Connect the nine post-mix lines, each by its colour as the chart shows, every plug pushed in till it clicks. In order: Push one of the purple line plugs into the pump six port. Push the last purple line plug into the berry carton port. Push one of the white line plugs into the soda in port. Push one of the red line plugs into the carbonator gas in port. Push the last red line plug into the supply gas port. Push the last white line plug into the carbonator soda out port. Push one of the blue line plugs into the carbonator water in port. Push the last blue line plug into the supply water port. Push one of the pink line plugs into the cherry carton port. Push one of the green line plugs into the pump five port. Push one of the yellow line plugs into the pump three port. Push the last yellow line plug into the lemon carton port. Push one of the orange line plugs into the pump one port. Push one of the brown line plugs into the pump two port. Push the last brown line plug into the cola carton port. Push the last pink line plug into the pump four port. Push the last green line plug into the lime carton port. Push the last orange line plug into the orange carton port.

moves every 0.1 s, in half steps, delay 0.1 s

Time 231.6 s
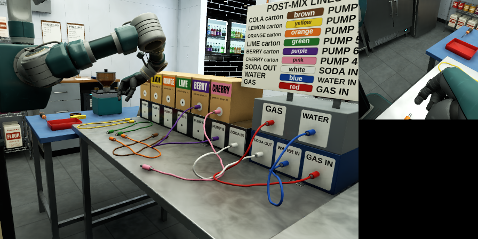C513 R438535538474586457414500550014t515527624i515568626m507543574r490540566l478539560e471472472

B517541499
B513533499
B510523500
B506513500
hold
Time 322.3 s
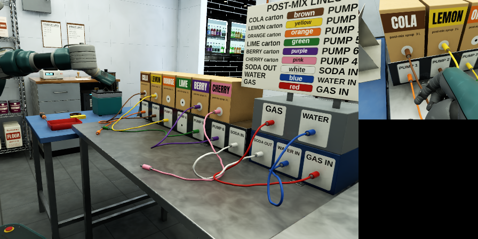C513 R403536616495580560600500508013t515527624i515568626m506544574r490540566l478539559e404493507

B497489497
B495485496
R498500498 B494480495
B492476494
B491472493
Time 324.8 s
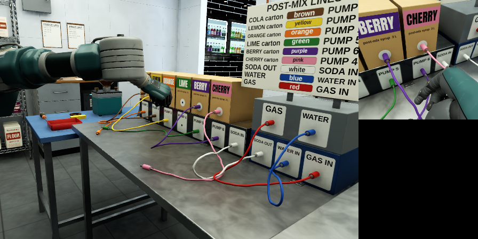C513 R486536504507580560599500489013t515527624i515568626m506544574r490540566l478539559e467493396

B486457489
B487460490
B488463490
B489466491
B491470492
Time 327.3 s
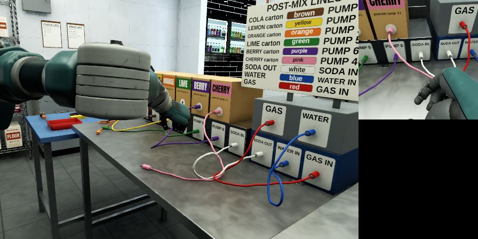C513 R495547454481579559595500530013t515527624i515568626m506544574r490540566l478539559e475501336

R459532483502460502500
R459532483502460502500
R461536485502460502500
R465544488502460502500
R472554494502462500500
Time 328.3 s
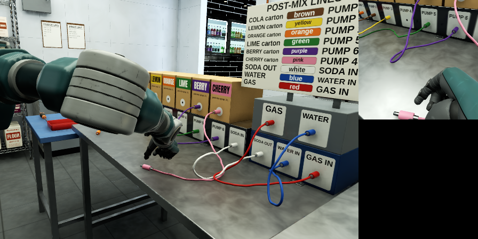C513 R480569448448577538559500581013t515527624i515568626m506544574r490540566l478539559e475504336

R496498500
hold
hold
hold
R495518512500498500500
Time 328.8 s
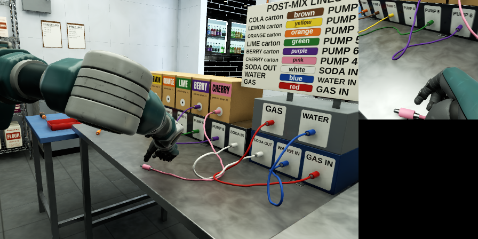C513 R480571449447576537558500582013t515527624i515568626m506544574r490540566l478539559e475504336

R492536523500496500500
R488544523e516522529
R489538517e507530518
R490528507e500530506
R494520502e498522500
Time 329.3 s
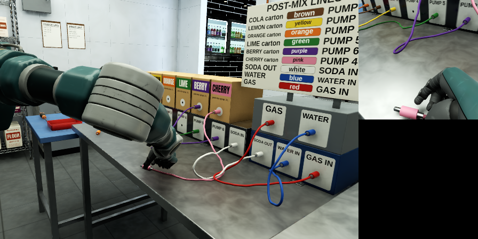C513 R478579453446576536556500583013t515527624i515568626m506544574r490540566l478539559e479508342

R496514500e498516500
R496512502e498514500
R496508500
Rt500499500
Rt499504500i500495500
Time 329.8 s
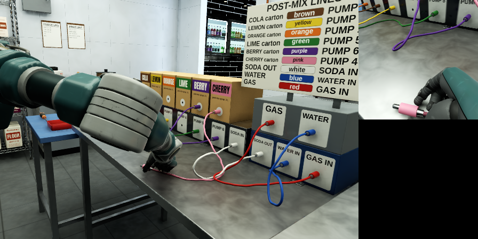C513 R479582453447576537556499583013t516527624i516566625m506544574r490540566l478539559e478512342

hold
hold
Rt499504500i500494499
Ri500494499
Rt499503500i500494500
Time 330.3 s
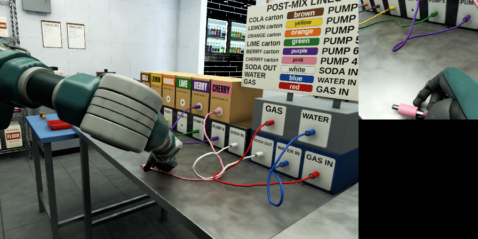C513 R479582453447576537556499583007t516531624i516562626m506544574r490540566l478539559e478512342

Rt499500500i500499500
Rt499509497i501490497m500500499r500500499l500500499
Rt501519493i503482492m500500497r500500497l501500497
Rt501525490i504476489
Rm500500497r500500497
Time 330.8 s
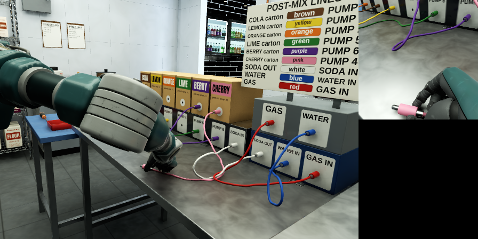C513 R479582453447576537556499583003t517533624i516559625m506544572r490540564l479539558e478512342

Rm500500497r500500497l501500498
Rm500500497l500500498
Rm500500497r500500497l500500498
Rm500500497r500500497l500500498
R494498500
R494484500m500500497r500501497l500501498
R494468500
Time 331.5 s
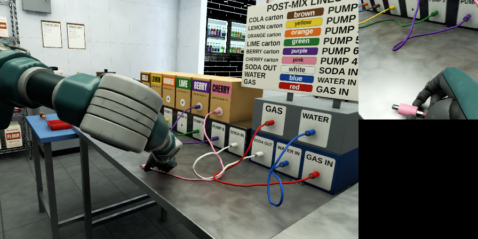C513 R478582453447577536556500583003t516534624i516559625m506544567r490540559l479540553e478512342

R496458500t501516495i503484494m500500497l500501498
R498456500500504500500t501510497i502490497m500500497r500501499
R500458504500508500500m500501498l500501499
R504464504500510498500i501490497r499501499
R504476506500514498500r499501499
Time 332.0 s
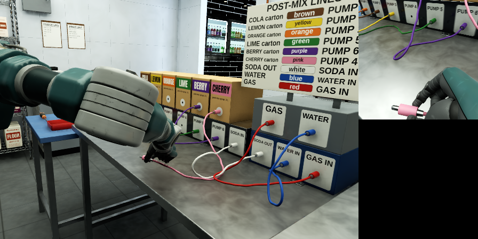C513 R479573453448576538559500581004t516533624i516560625m507544563r490541557l478541551e477509339

R506484506498516500500
R506488506498518500500
R508488505500520500500
R506488506500520500500
R507488508500520498500
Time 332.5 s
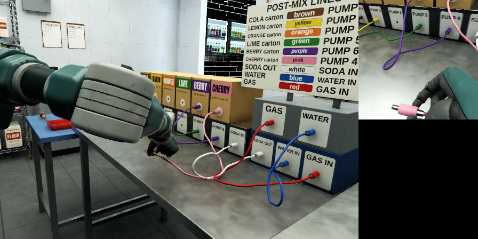C513 R482568454454577544570500572004t516533624i516560625m507545563r490542556l478542551e476507338

R509488507500520498500
R509488507500522500500
R511488507500524500500
R511486507500524498500
R513484509498524498500
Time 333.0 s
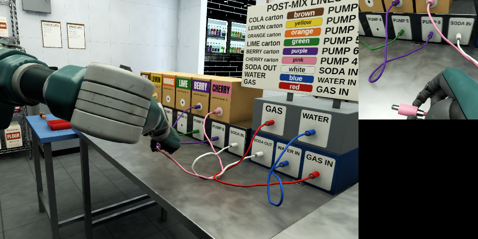C513 R485565456464577552582500557004t516533624i516560625m507545563r490542556l478542551e476508338

R513484509498524500500
R513484509500524500500
R515482511500526498500
R517480513500528498500
R519478513500528500500
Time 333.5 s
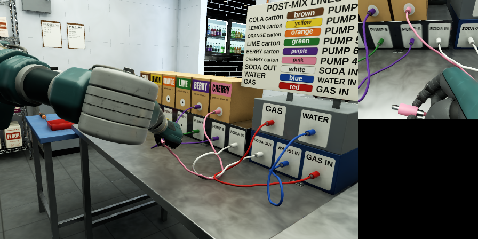C513 R490561459476578558593500538004t516533624i516560625m507545563r490542556l478542551e478509340

R521476515498528500500
R523474514498528498500e516500529
R523474516498528498500t502511497i502488496r500501500e518494533
R523476514498526500500t502510497i502489496e516496531
R519480511500522500500e512500525
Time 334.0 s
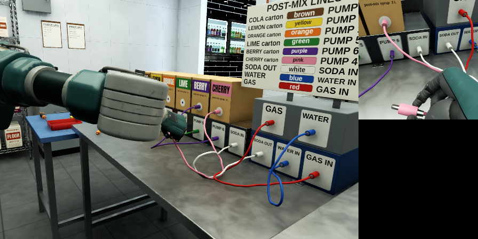C513 R497555463492578562599500513004t516533624i516560625m507545563r490542556l478542551e482510348

R510486505500514500500e505506516
R502492502500506498500e502500504
Re500498502
hold
hold
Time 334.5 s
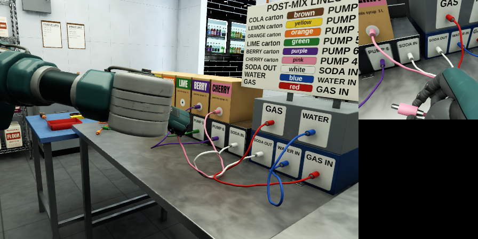C513 R500552464499578563600500502004t516533624i516560625m507545563r490543556l478542551e483510352

B501502500
B505509500
B510519500
B515529500
B519538500
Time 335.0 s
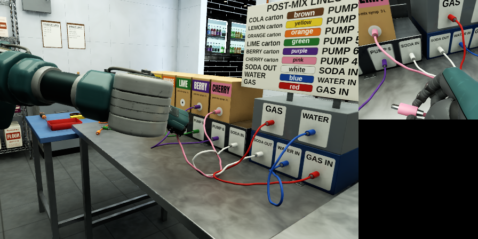C513 R499552467499578563600500502004t516533624i516560625m507545563r490543556l478542551e482510356

B523546499
B527553499
B529557499
B531560499
B531562499
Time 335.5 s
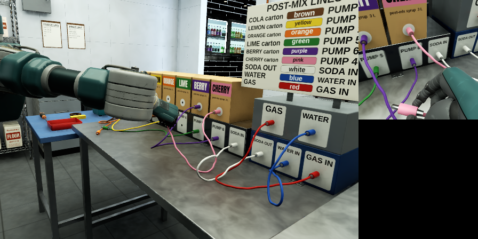C513 R490552494499578562600500502004t517533624i516560625m507545563r490543556l478542551e473510382

B531562499
B530560499
B529556499
B526550499
B523544499
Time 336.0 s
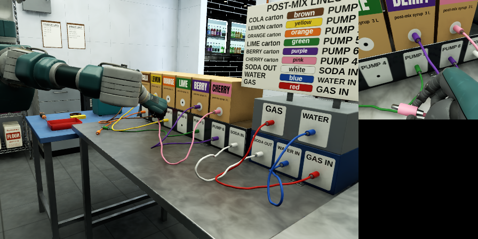C513 R478552527500578562600499501004t517533624i516560625m507545563r490543556l478542551e461510414

B519536500
B514527500
B509517500
B504508499
hold
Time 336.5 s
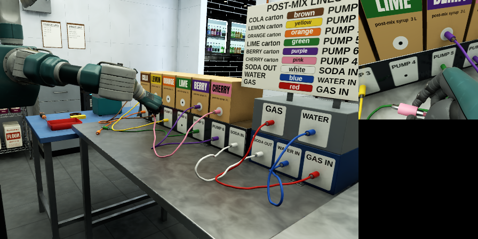C513 R472552545500578562600500501004t517533624i516560625m507545563r490543556l478542551e455510432

hold
hold
hold
hold
hold
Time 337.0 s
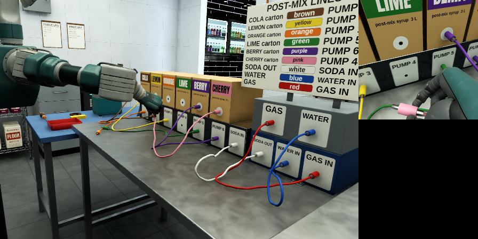C513 R472552545500578562600500501004t517533624i516560625m507545563r490543556l478542551e455510433

hold
hold
R502502502500508500500
R506508506500518500500
R513512509500526500500
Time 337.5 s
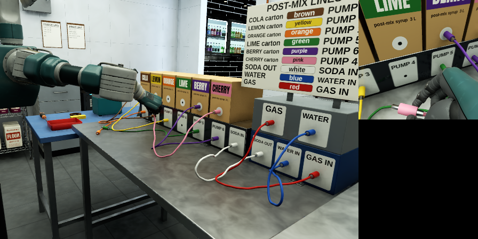C513 R473553546502578562600500497004t517533624i516560625m507545563r490543556l478542551e455510434

R517514511498532500500
R521518513498538498500
R521520513498540498500
R521520513498540500500t502513496i501487495
R523518512498540500500t503515495i502485494
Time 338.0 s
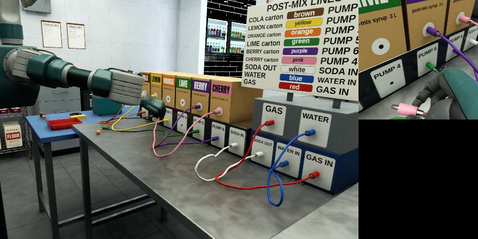C513 R479557548521579558594499467004t516533624i516560625m507545563r490543556l478542551e458515447

R523520514498540500500t502510497i501490497
R525524518498540500500
R528528522498540500500e503510572
R528532524498540500500e501498576
R528532524500536500500t501513496i502487495e499492572
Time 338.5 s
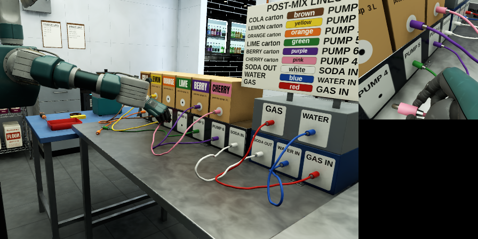C513 R487563552537580548579500438004t517533624i516560625m507545563r490543556l478542551e460520465

R528530522500534500500t502515495i503484494e495496571
R523524516498528500500t501513496i502487495e494496557
R515516513498520500500t502515495i503485495e495496540
R506508506t501510497i501490497
hold
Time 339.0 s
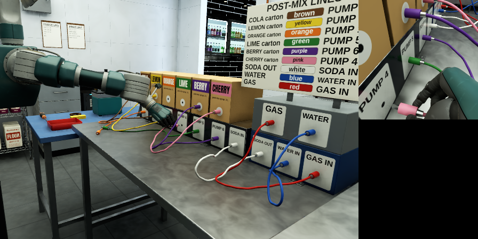C513 R494571557549580535558500419004t517533624i516559625m507545563r490543556l478542551e459518481

hold
hold
R503502510502500496500
R507504516504500494500e497496516
R509504513e499486516
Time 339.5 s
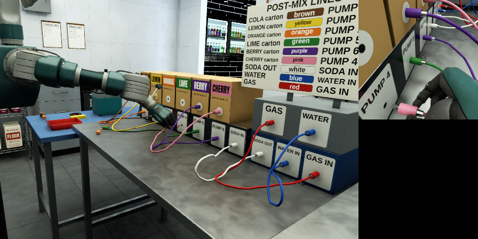C513 R495572558550579536558500419004t517533624i516560625m507545563r490543556l478542551e459518482

R509498509e501484510
R506498506
R504498506
R502498504
R502498504
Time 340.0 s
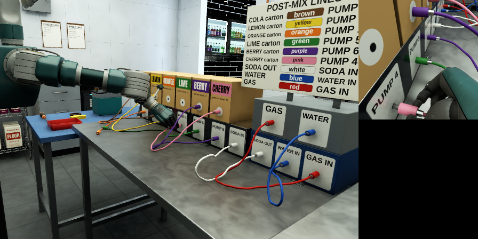C513 R498572560551578536558500419004t517533624i516560625m507545563r490543556l478542551e458516485

hold
R500498502
Rt501512496i502486495
Rt502515495i503484494
Rt502521493i504478491
R502498504t504532485i507468483m500500501
R505498508t505539479i508461476
